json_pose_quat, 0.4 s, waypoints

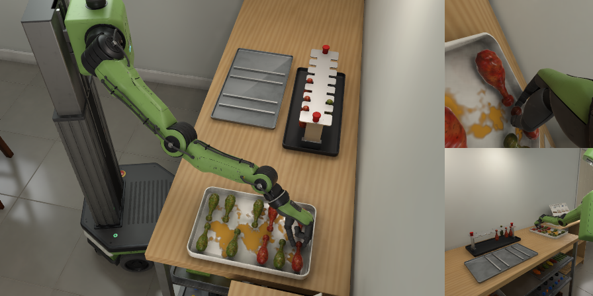R 619 -646 20, -4 -55 -83, 96 -27 13, 7, tips 13 31 124, 16 62 126, 7 43 70, -10 41 62. Base. Camera 351 -1310 1200, 4 67 -74, 100 -8 -1
{"arm": {"position": [0.619, -0.646, 0.020], "rotation": [0.220, 0.773, 0.564, -0.188], "gripper": 0.007, "thumb": [0.013, 0.031, 0.124], "index": [0.016, 0.062, 0.126], "middle": [0.007, 0.043, 0.070], "ring": [-0.010, 0.041, 0.062]}, "base": [0.000, 0.000, 0.000]}

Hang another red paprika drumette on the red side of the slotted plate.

{"arm": {"position": [0.620, -0.649, 0.038], "rotation": [0.173, 0.766, 0.579, -0.220], "gripper": 0.000, "thumb": [0.015, 0.036, 0.123], "index": [0.016, 0.057, 0.125], "middle": [0.007, 0.043, 0.069], "ring": [-0.010, 0.041, 0.061]}}
